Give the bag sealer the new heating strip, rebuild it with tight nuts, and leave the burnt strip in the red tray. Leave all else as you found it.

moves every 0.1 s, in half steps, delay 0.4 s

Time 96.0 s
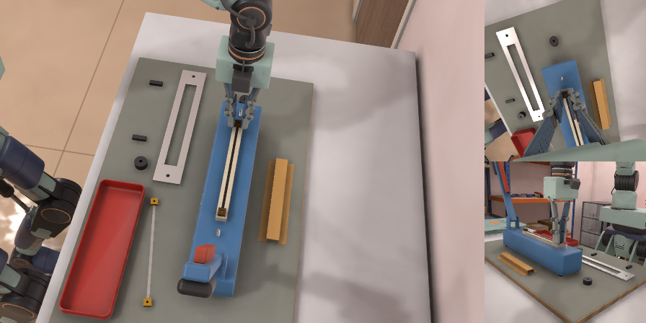C555 R513714425500600500599500486013e435602425

R417512449
R413516447e454464471
R411520447
R411522447
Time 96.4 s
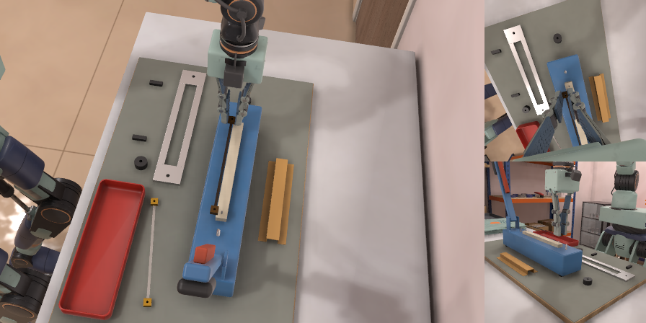C555 R508710421500600500599500486013e429597424

R413526449
R413528449
R417528449
R417532449
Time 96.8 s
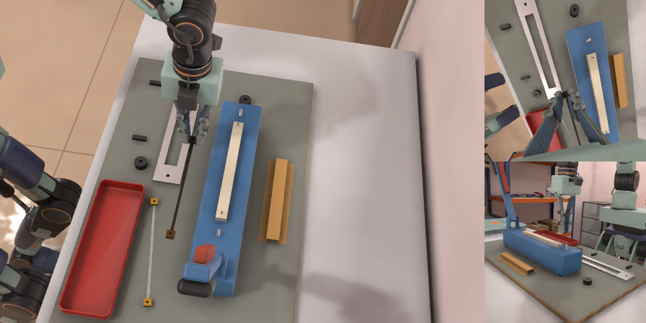C555 R489713410501600500599499486013e419588418

R428532458
R442530467500500502500
R463526478
R481520487
